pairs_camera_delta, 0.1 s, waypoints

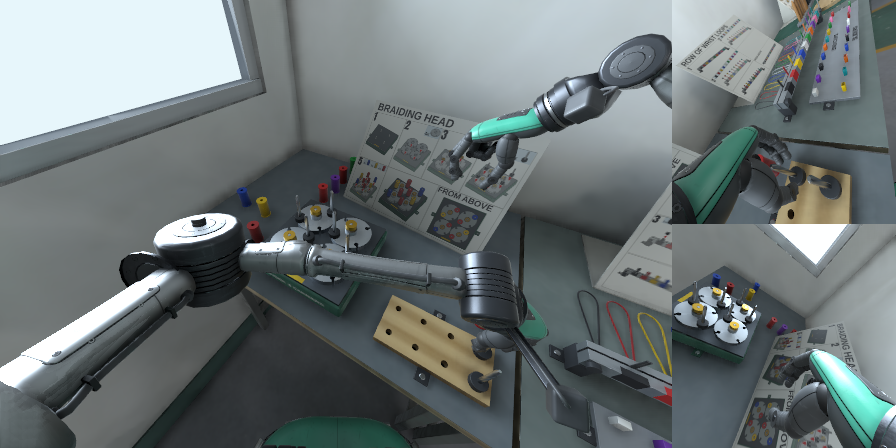R 267 -91 443, 1 71 70, -70 -50 51, 37, tips 15 21 124, 24 73 125, 6 73 125, -10 40 66, -21 39 59. L 265 204 380, 0 71 71, -98 13 -13, 32, tips 15 -23 124, 23 -70 126, 6 -70 125, -10 -40 66, -22 -39 59. Base. Head 1 36. Camera 469, 0 -71 -71

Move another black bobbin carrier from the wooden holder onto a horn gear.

R: position x=+0 y=+0 z=+0 rotation rx=+0.1 ry=+0.1 rz=+0.3 grip=+1 thumb thumb_x=+0 thumb_y=+0 thumb_z=+0 middle middle_x=+0 middle_y=+0 middle_z=+0 ring ring_x=+0 ring_y=+0 ring_z=+0 little little_x=+0 little_y=+0 little_z=+0 | L: position x=-2 y=+16 z=+15 grip=-1 thumb thumb_x=+0 thumb_y=+0 thumb_z=+0 index index_x=+0 index_y=+0 index_z=+0 middle middle_x=+0 middle_y=+0 middle_z=+0 ring ring_x=+0 ring_y=+0 ring_z=+0 little little_x=+0 little_y=+1 little_z=+0 | base forward=+0 left=+0 turn_left=+0.0 | head pan=+0.2 tilt=+0.0
